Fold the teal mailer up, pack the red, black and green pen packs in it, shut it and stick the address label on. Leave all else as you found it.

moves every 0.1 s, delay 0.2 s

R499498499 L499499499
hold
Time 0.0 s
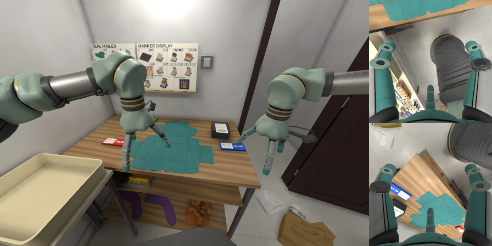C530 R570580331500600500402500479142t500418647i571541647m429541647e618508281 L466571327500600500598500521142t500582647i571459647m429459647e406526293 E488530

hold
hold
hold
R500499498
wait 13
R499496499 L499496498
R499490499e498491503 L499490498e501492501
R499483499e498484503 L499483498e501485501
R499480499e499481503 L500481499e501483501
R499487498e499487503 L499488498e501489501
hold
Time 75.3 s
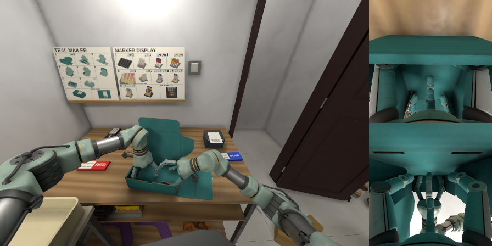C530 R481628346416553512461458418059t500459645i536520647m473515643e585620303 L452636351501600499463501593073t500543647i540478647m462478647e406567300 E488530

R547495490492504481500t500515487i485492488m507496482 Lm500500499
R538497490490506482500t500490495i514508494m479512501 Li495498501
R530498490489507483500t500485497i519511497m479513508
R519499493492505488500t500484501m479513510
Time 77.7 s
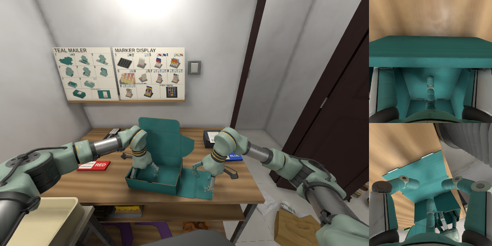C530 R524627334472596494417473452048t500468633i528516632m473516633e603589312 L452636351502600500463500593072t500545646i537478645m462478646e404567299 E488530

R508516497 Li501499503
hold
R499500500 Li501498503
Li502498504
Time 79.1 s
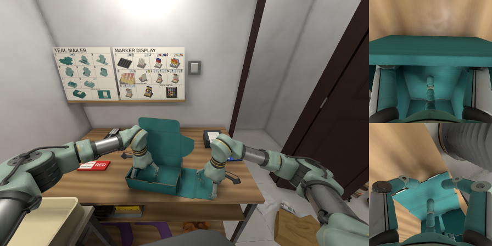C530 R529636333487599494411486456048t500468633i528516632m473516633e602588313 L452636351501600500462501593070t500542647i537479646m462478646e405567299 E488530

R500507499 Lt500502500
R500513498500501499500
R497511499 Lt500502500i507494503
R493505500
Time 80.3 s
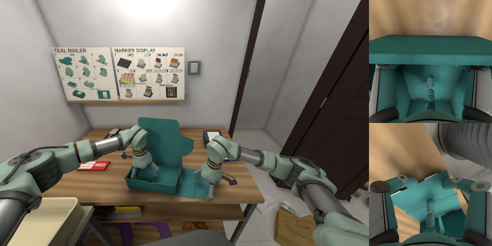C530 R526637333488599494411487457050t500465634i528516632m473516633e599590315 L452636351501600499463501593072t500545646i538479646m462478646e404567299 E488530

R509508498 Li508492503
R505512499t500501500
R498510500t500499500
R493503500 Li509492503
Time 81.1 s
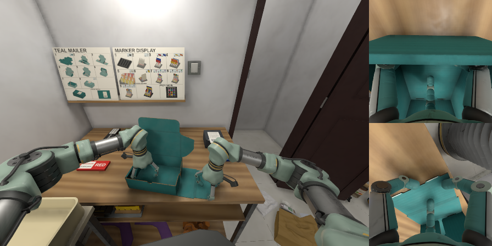C530 R528640333488599494411487457048t500468632i528516632m473516633e600591313 L452636351501600500463501593072t500545647i538478646m462478646e404567299 E488530

R496485501
R496481501t500503499
R493476501500499502500
R490470501499499503500t500504499 Li510490502
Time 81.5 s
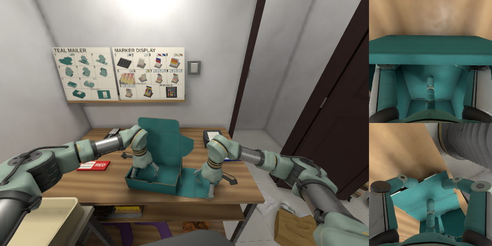C530 R527636333488599494411486457050t500465634i528516632m473516633e599589315 L452636351501600499463501593072t500545646i538478646m462478646e405567299 E488530

R486466502498499504500
R483466503498500505500t500505499
R479467503498500505500 Li510490503
R477469503498500505500
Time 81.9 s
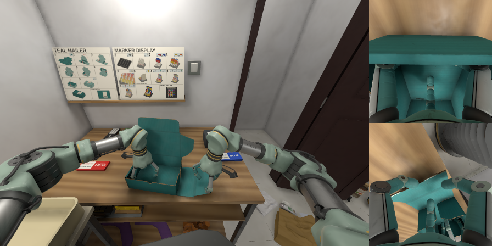C530 R523626334484598492411483457049t500466634i528516632m473516633e597585317 L452636351501600499463501593072t500545646i538478646m462478646e404567299 E488530

R474470503497499506500t500504498
R472473504497499506500
R467478505497499507500t500503499
R462484505497500507500 Lt500500501
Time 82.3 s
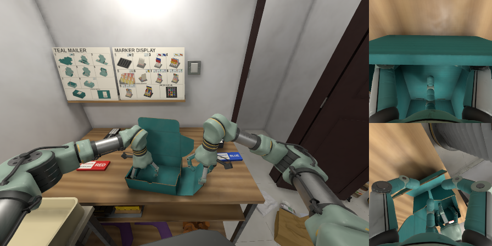C530 R516615335478597489413475458048t500468633i528516632m473516633e592581321 L452636351501600499463501593072t500545646i538478646m462478646e405567299 E488530

R457490506497500507500
R454494507496500507500t500500501 Li511490503
R453497508497500507500
R452501508497500507500t500500501
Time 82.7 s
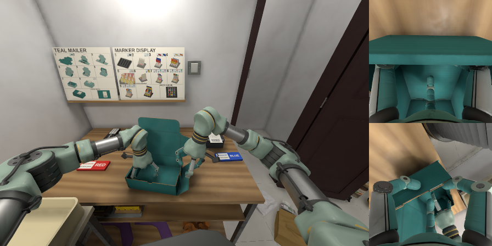C530 R501609337469594485415466459047t500470632i527517632m473516633e582580325 L452636351501600500463501593072t500544647i538478646m462478646e405567299 E488530

R451503508498499506500t500500502i502497500 Li511489503
R454505507498499505500t500500503i503494500
R469506504i504491500 Lt500499499
Ri503490500 Li512489503
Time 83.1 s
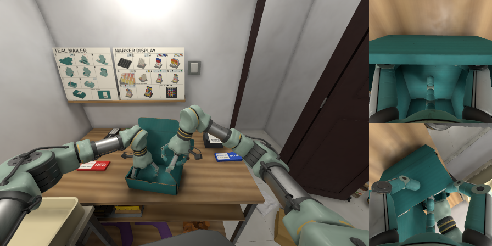C530 R484608340463591482418459461049t500468631i524525633m473516633e568582329 L452636351501600500463501593072t500545647i538478646m462478646e405567299 E488530

Ri501496500
Ri500499500
Lt500501500
Ri500501500
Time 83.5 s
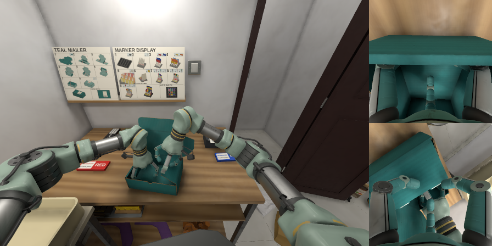C530 R479609341461590481419457461047t500468634i528515633m473516633e562583329 L452636351501600499463501593072t500544646i538478647m462478646e405567299 E488530

R503498499500502501500t500498506i506504508m494504508
R515493499500509503500t500489515i511507514m489506514 Li512489502
R527488499499516504500t500485515e530514491
R535485499499521505500t500486511
R536485499499521505500t500491503 Li513489502
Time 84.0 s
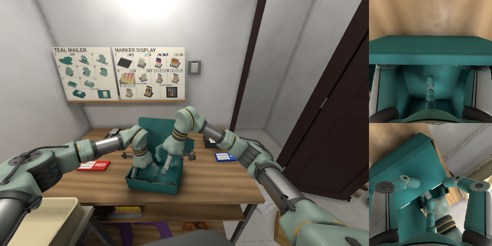C530 R481608340459590483418455464057t500467640i533519640m467519640e565584329 L452636351501600499463501593072t500544646i538478647m462478646e405567299 E488530

R536485499499521505500t500499498
R535485498499521505500t500502497
R536485498499521504500t500504497i499500500
R540489497499519504500t500502498
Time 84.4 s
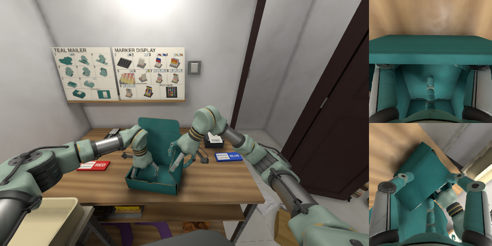C530 R494603341450586494415449487075t500453650i539522647m462522647e579589324 L452636351501600499463501593073t500544646i539478646m462478646e405567299 E488530

R548497495499515505500
R555506493500510505500
R558514491500505505500
R554522491501502504500
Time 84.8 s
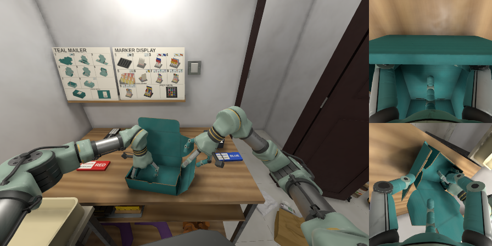C530 R509599340444583506418444509072t500456646i539523647m462522647e594592316 L452636351501600499463501593073t500544646i538478646m462478646e405567299 E488530

R545533492500500503500
R530541494500500502500e526521457
R509545498500500502500e508526471
R486540502501500502500e490528488
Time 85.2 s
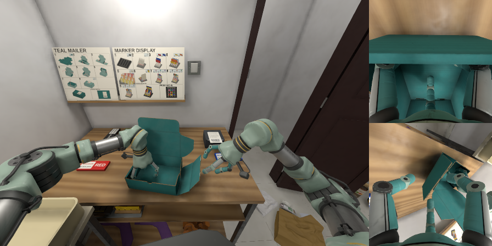C530 R530607337440579510422439512072t500456646i539523647m462522647e613598298 L452636351501600500463501593073t500544646i539478646m462478646e404567299 E488530

R464524505501500504500
R451507507501500506500
R445497508501500508500
R444494508501500508500
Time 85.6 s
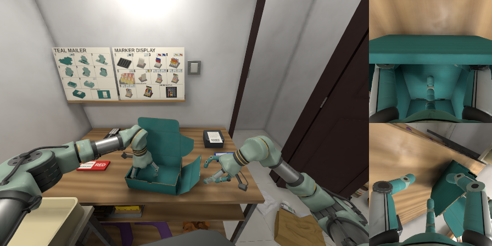C530 R528621338437577510424436512072t500456646i539522647m462522647e612608292 L452636351501600500463501593073t500544646i539478646m462478646e404567299 E488530

R444492508501500503500
R447491507500500496500
R454492506498500488500
R463496505497500482500
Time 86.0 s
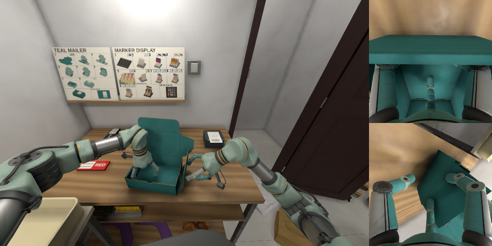C530 R507620341430571510430430511072t500456646i538522647m462522647e596614300 L452636351501600499463501593073t500544646i539478646m462478646e405567299 E488530

R472500504497500479500m500502500
R478506503497500478500
R484509502497500478500m499503501
R488511501497500478500t500502500i498499500m502500500
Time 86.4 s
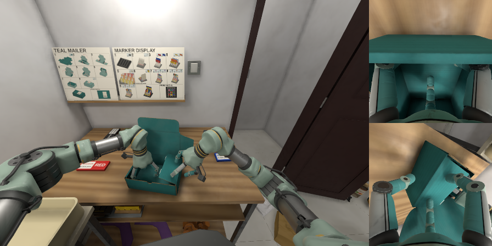C530 R493618343445583508418444513071t500456646i538522647m462520646e581605316 L452636351501600500463501593073t500544646i539478646m462478646e405567299 E488530

R490514500497501478500t500508499i491494498m510494498e470466521 Li511489503
R492518500496501478500t500515497i482489496m518489495e469469518
R494522501497500479500t500522493i473483489m527483489e468474514
R497526500497500481500t500519493i476485489m524485489e471483509
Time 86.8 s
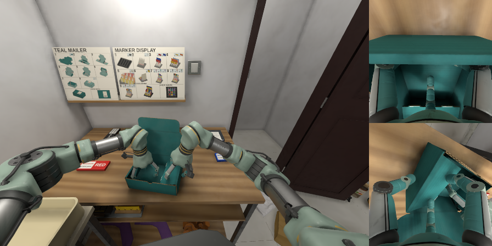C530 R489623344470595505406470514068t500458646i536522646m464522646e569593325 L452636351501600499463501593073t500544646i539478646m462478646e405567299 E488530

R498526500498500485500t500521491i479487488m521487488e477491505
R499524499498500490500t500516494i491494495m509494495e484497502
R499516499499499495500t500516490i493495485m507495485
R500512498t500515489i498496488m502496488
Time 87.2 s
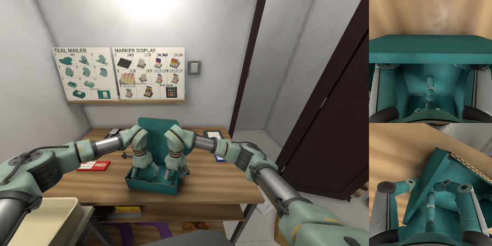C530 R489631344495600501401495516019t500471642i510507636m490507636e559584329 L452636351501600500463501593073t500544646i539478647m462478646e405567299 E488530

R501509498t500511491i504499494m496499494
R501505499t500500496i512502504m488502505 Li512488502
R501502498500500501500t500496498i501495503m499496504
R502502498t500497499i498496503m501496503
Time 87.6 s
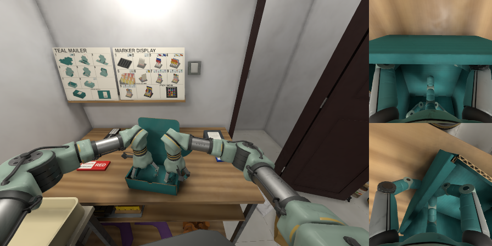C530 R490635344501600500401501516017t500473637i507509627m493509626e558584330 L452636351501600499463501593073t500544646i538478647m462478646e405567299 E488530

R503501498t500498498i503498502m496498502
R505501498t500505496i496494496m504494496
R506501498t500513491i488489489m512489489
R507501498t500517489i484486484m517485484
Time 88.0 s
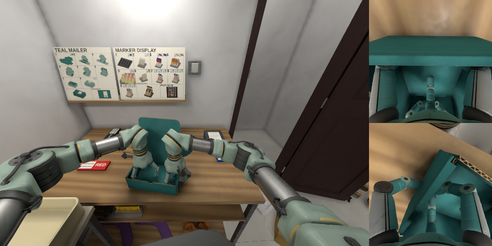C530 R491635344500600501401500516023t500470635i510510631m490510631e559584329 L453636351501600499463501593072t500544646i537477646m462478646e406567299 E488530

R508500498t500514491 Li514490502
Ri488487488m513486487
R505499499t500516492i484486487m517486486
Ri483489488
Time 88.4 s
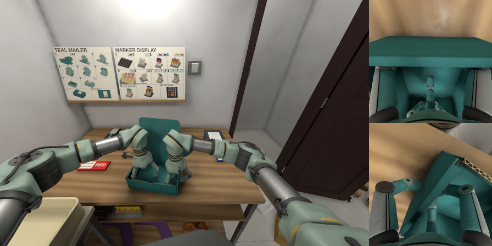C530 R492636343500600501401500515013t500476631i506508628m493508628e560585329 L453636351501600499463501593072t500544646i537477646m462478646e406567299 E488530

Rt500512494i482491488m518490487 Li514491502
Rt500513493i481490486m519489485
Rt500514491i480489484m520489483
Rt500515491i480489483m521489482
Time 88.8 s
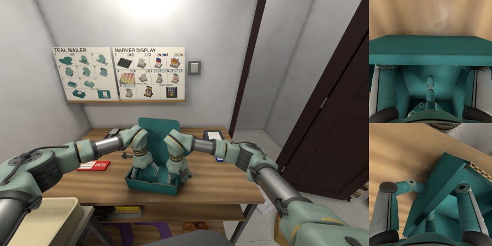C530 R493635343500600500401500516005t500481630i506503629m494503629e561585329 L452636351501600499463501593073t500544646i538477646m462478646e405567299 E488530

Rt500516490i479488482m521488481
Ri479488481
R502501499500500501500t500511493i485492488m515492488
R501501500500500503500t500503498i496498497m504498497 Li514491503
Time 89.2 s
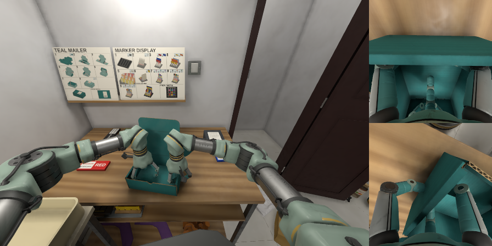C530 R493635343500600500401500516004t500482632i505503631m495503631e561584329 L452636351501600499463501593073t500544646i538477646m462478646e405567299 E488530

R501500500500500505500t500499499i501500499m499500499
R501500500501500506500t500497499i502501499m498501499
R500498499501500508500t500496499i503501499m497501499
R500495499502500513500t500496500i503501500
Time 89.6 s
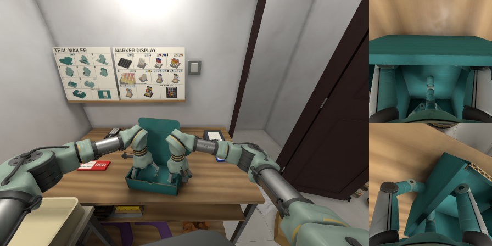C530 R493635343496600501401496516006t500481631i506504631m493504632e562585329 L452636351501600499463501593073t500544646i538478646m462478646e405567299 E488530

R501491499503500518500t500499500m498501500
R502489499503500521500t500502501
R502489499503500521500t500504501i501500500m499500500
R502490499503500521500t500503500
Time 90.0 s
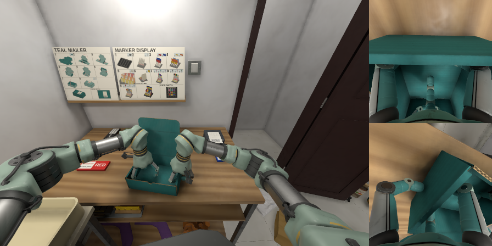C530 R493633343479598504404478515013t500477631i509505631m491505631e570591326 L453636351501600499463501593073t500544646i539477646m462478646e405567299 E488530

R501492499504500520500t500502500i500499499
R501497499504500521500m500498499
R500502500503500519500i499498498
R500508500502500513500i499497498m501497498
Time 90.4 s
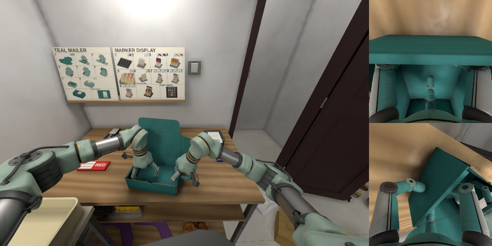C530 R492630343454588507413453514014t500480632i510507632m489507632e581601318 L452636351501600499463501593073t500544646i539478647m462478646e405567299 E488530

R499514500501500506500t500502500i499496497m501496497
R498519500i498494497m501494497
R498522500t500502501m502493497 Li513490502
R499519499499500501500i498492497
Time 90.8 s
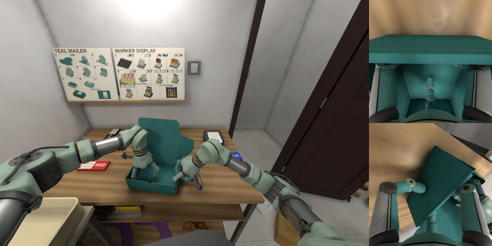C530 R492631344441580510421440512015t500481629i510510632m490510632e586609311 L452636351501600500463501593072t500544646i539478647m462478646e405567300 E488530

R499516499t500498505i501494499m499494499
R499515499t500500504i499494498m501494498
Ri499494499
Li514490502
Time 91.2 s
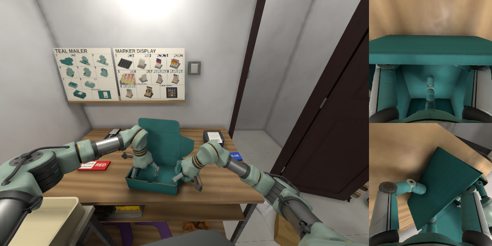C530 R492633344442580510420441512016t500481628i510511631m490511631e586610311 L452636352502600500463501593072t500544646i538478647m462478646e405567300 E488530

R498510498499500501500t500500503i498495499m502496499
R497500498499500500500t500499504i501497500m497496501
R497485498499500498500t500496504i507500501m491499502
R499467497499500496500t500496504i510502502m489501502 Li514490502
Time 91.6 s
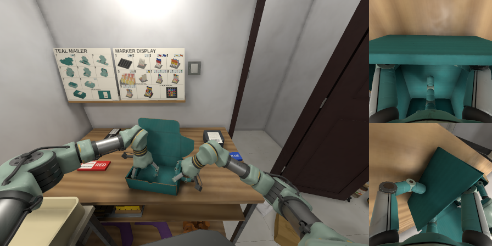C530 R492633344442581510420441512017t500481628i510512631m491511631e586610311 L452636352501600500463501593072t500544646i538478647m462478646e405567300 E488530

R506453495499500495500t500497501i511503501m489503501
R521454489499500494500t500490502i514505501m487506500 L497514495
R534462486498502494500i510504500
R540472489497507496500t500493501 L497515495i513492502
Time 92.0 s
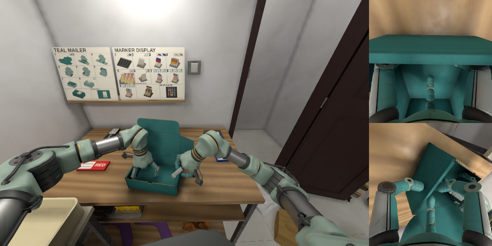C530 R494621342447584509417446513031t500476633i519513632m480512633e585602315 L452636351501600499463501593074t500544646i539477646m462478646e405567299 E488530

R536481495497512499500t500498499 L497516495
R526489503497517502500i501500500 L497517495i512492502
R517496508497519504500 L497518496
R511499512497520505500 Lt500500501
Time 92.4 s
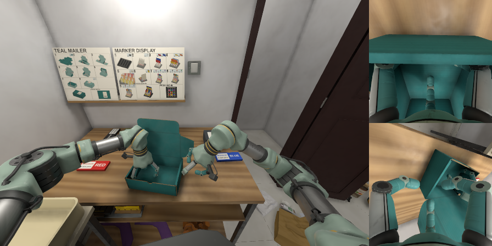C530 R508612339451586512417450524048t500468633i528516633m472516632e594594316 L452636351501600499463501593073t500544646i539477646m462478646e405567299 E488530

R509500513497519505500
R509500513497520505500 Lt500500501i511492503
R509500516497519506500
R506500522498518507500
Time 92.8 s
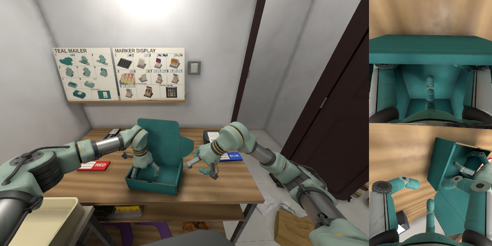C530 R513611344450584521429446546048t500468633i528516633m472516632e599596312 L452636352501600500463501593073t500544646i540477646m462478646e405567300 E488530

R501499531499515509500
R492497538501509512500 Li510493504m500500501
R483497537502502512500
R472496522503495510500
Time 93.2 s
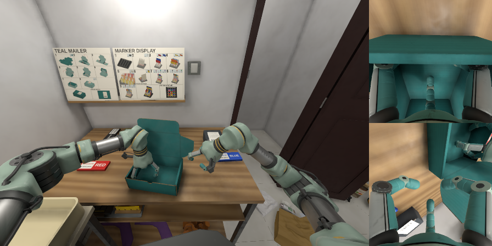C530 R515611354447579530447441561048t500468633i528516633m472516632e599600309 L452636352501600500463500593073t500544647i540477646m462478646e405567300 E488530

R469496502503490507500 Lt500501500i510494503
R476498481502490504500
R486500468501492501500 L497518495i509494503
R489502463502493501500
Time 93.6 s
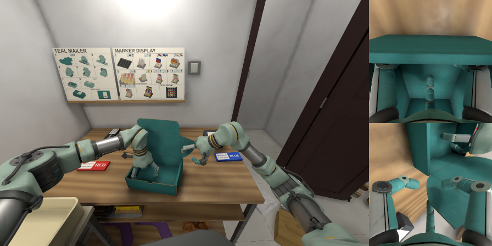C530 R506610360436571528451433556048t500468633i528516633m472516632e592605310 L452636351501600499463501593073t500544647i539477646m462478647e405567300 E488530

R485502465504493501500m501500500
R475502472506494503500m503500500
R466499481509495503500m505499499 Li508494503m499499499
R461496495512498503500m507500499
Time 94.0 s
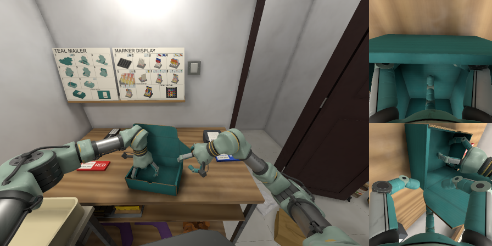C530 R501610347432569525447430549051t500468633i528516633m467516633e592609308 L452636351501600499463501593073t500544647i540477646m462478647e405567300 E488530

R461493507513500502500m508500499
R464493518513501502500m507501499e473503511
R470494526513500501500m505502500 Lm500500501
R478497530511500501500m503503500
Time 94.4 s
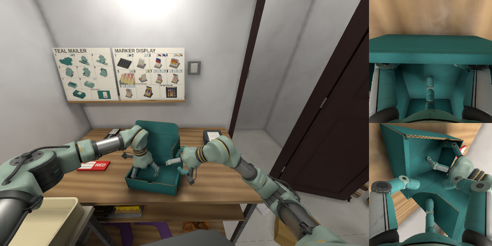C530 R488609346429562533449422537047t500468633i528516633m473514632e584613309 L452636351501600499463501593074t500544647i539477646m461477646e405567300 E488530

R485499532509500500500m500503500 Li508494503
R490501531507500500500m498503501 Lm501501500
R495501522506500500500m497503501 Li507495504
R503501496502500500500m496503501
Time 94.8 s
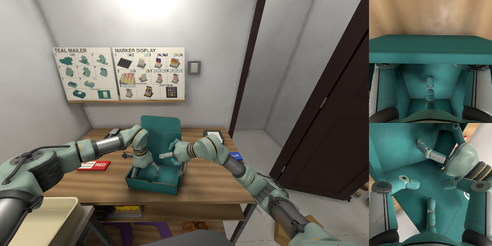C530 R481608357428556541450417526045t500468633i528516633m477515631e577613312 L452636351501600499463501593074t500544647i539477646m461477647e405567300 E488530

R510500471498500500500m495502502
R515500456495500499500m495501502
R520500457494499499500m495500501e519505488 Li507495503
R530500469493496497500e525500488
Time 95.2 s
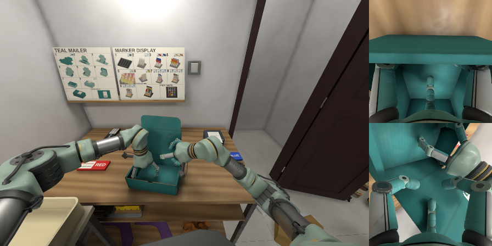C530 R483608354428555542450417524047t500468633i528516633m475518633e578614310 L452636351501600499463501593073t500545647i539478647m461478647e406567300 E488530

R540499483492493495500m497499500
R547498492492490493500m500499500
R544498496492490493500
R528498498m502499499
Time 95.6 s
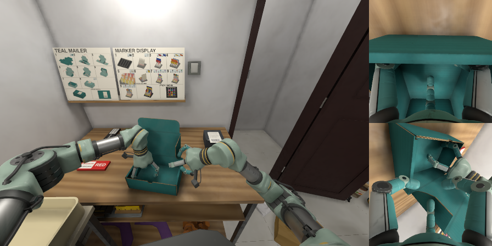C530 R495608344429562533445421528049t500468633i528516633m470517633e587615306 L452636351501600499463501593073t500545647i539478647m461478647e406567300 E488530

hold
hold
hold
L497518496
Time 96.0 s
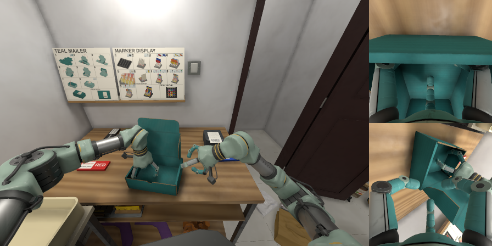C530 R504608343430567525439426529048t500468633i528516633m472516633e597609305 L452636351501600499463501593073t500545647i539478646m462478647e405567300 E488530

hold
hold
R498500501 Lt500499500
hold
Li506495503
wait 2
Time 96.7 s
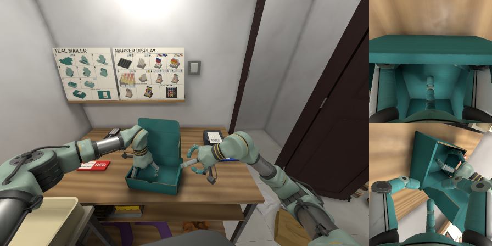C530 R504608343430567525439426529048t500468633i528516633m472516632e597609305 L452636351501600499463501593073t500544647i539477646m462478647e405567300 E488530

R493498494498497493500t500498503i505503507m495503507 L498494496t500501501i508495503m499499500
R488496488497494486500t500493509i507504510m494504510 L499471496
R484494484496493481500t500492510i507504510m493504510 L499448497501499496500i508494502
R484493481496493480500 L498437496500497496500t500495495i500500498m504502496
R485493481497493480500t500495504 L493448493496492495500t500494494
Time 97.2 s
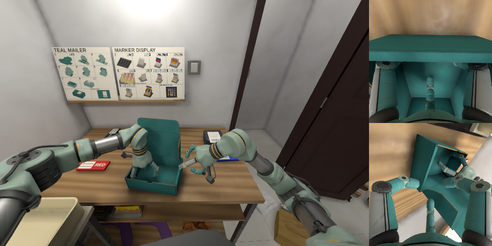C530 R503608341434573521433431528056t500466636i532518638m468519638e595605308 L452633350502600499463502593078t500545647i544474649m461477647e404565298 E488530

R485494482497493480500t500499501 L487466492492486493500i497502497m505503494
R485495483496493480500t500500499 L482480492489483492500t500497496i492505496
R483496485495493480500t500498502i502501503m498501503 L480486492489482492500t500499498i490506494
R481497487496493480500t500496503i503502503 L481488492489482492500t500498499i497502500m502502499
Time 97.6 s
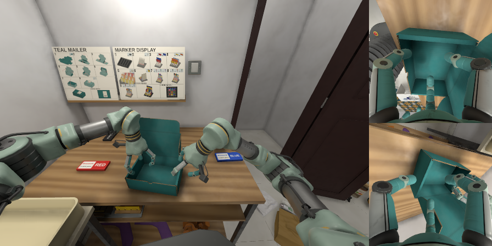C530 R498606334454588513415452523066t500459644i536521644m464521643e585590321 L450614348508600495454508589071t500540642i544474647m465480642e401554297 E488530

R477500492496493480500m498501503 L481488491489482492500t500490497i489507500m512507496
R469506505497495482500 L482488492490482492500t500499501i496503499m503502499
R461512519497497483500 L481490493490481493500t500495499i487508495m508505497
R458518530498499486500 L482492497491481493500t500503499i498501492m499499495
